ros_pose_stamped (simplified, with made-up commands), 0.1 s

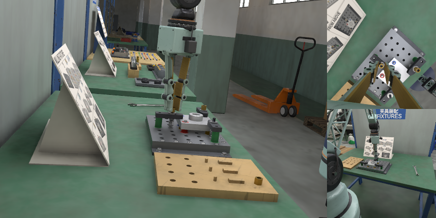R 769 110 104, 0 0 -100, -84 -54 0, 24. Camera 944 1317 351, -12 -97 -22, -99 10 10
pose: {position: {x: 0.7694, y: 0.1097, z: 0.1039}, orientation: {x: 0.879, y: -0.477, z: 0.001, w: 0.001}}
gripper: {position: 0.0235}

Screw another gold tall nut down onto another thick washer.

pose: {position: {x: 0.7693, y: 0.1096, z: 0.1038}, orientation: {x: 0.950, y: -0.313, z: 0.001, w: 0.001}}
